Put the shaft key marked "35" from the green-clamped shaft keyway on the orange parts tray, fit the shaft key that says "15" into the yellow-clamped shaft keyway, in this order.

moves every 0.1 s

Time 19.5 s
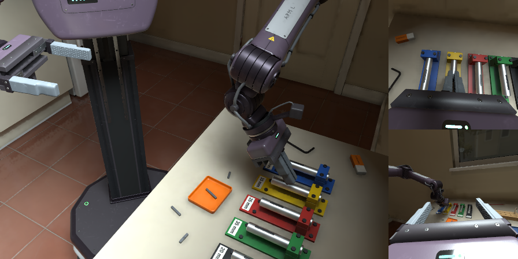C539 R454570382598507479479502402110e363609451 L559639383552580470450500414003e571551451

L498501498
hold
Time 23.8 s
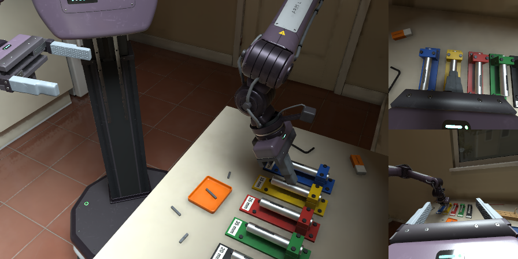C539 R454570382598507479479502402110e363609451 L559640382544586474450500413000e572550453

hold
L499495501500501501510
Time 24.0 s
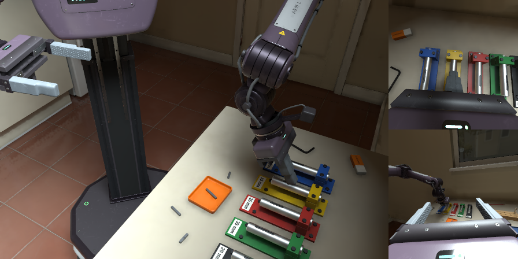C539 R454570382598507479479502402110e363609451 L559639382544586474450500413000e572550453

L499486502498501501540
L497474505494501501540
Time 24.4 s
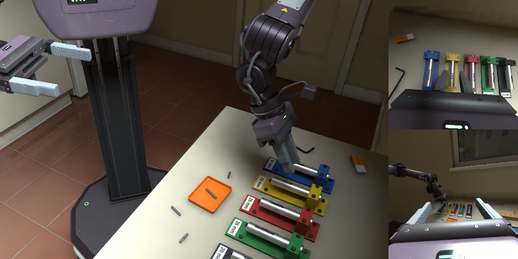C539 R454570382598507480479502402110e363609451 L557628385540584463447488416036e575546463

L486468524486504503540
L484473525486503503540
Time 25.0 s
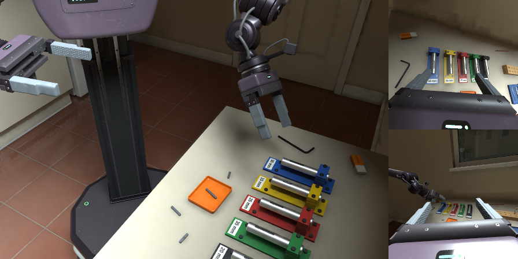C539 R454570382598507479479502402110e363609451 L550616397534574442443468424110e575541494

L498498502499500500500
hold
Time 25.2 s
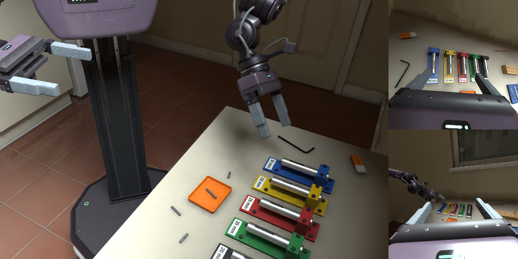C539 R454570382598507479479502402110e363609451 L550616397534574442443467424110e575541495

hold
hold
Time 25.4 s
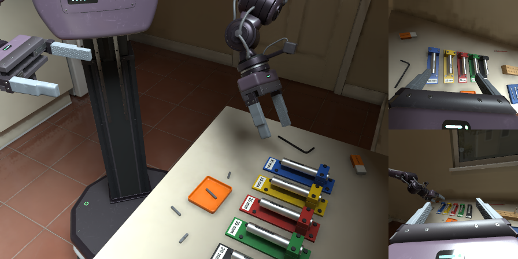C539 R454570382598507479479502402110e363609451 L550616397534574442443467424110e575541495

hold
hold
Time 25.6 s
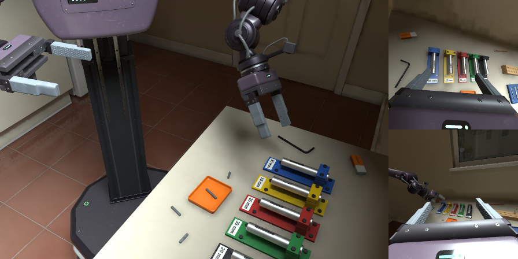C539 R454570382598507479479502402110e363609451 L550616397534574442443467424110e575541495

hold
hold
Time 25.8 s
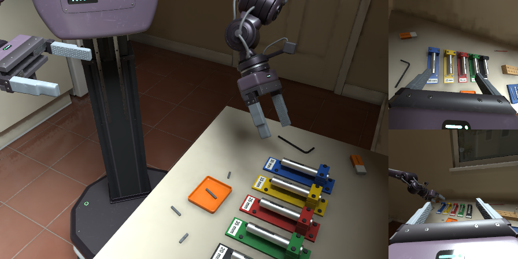C539 R454570382598507479479502402110e363609451 L550616397534574442443467424110e575541495

hold
hold
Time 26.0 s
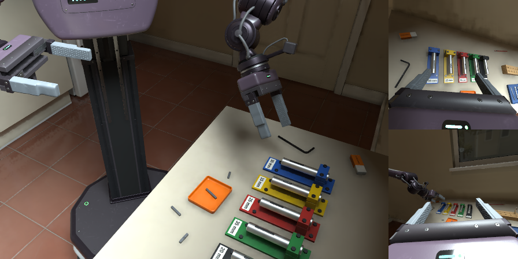C539 R454570382598507479479502402110e363609451 L550616397534574442443467424110e575541495

done
